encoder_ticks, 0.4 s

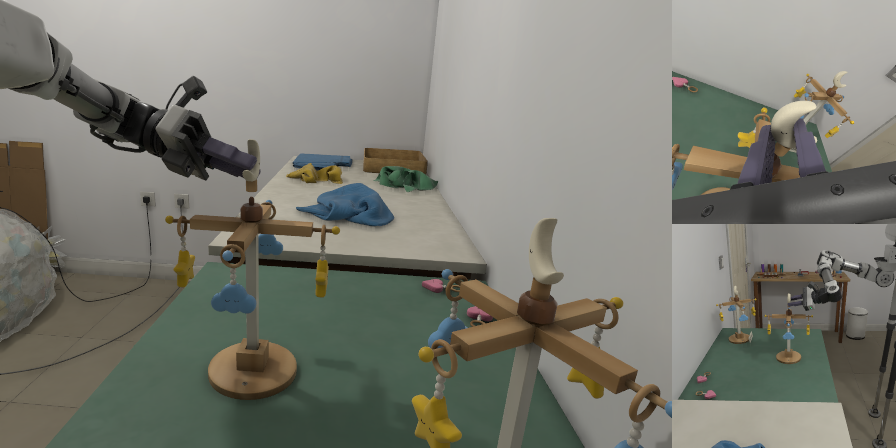R joints -7 108 -105 104 -145 104 70, 730 400 330, 97 -7 -25, 12 -74 66, 21. Torso joints 673. Base. Camera 992 -202 456, -20 93 -30, 97 23 5
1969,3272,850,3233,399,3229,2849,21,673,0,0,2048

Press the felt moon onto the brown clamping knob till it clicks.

1956,3277,822,3229,408,3227,2871,1,672,0,0,2048
